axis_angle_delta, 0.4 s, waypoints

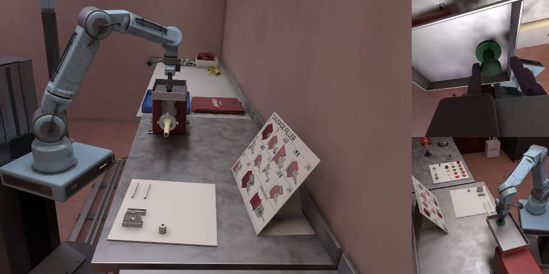R 361 406 1123, -1 0 -100, 38 -92 -1, 48. Base. Camera 951 -896 1487, -27 88 -39, 94 32 7

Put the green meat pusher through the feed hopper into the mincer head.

position: -0.1 0.3 5.7; gripper: 7.2
base: 0.0 0.0 0.0
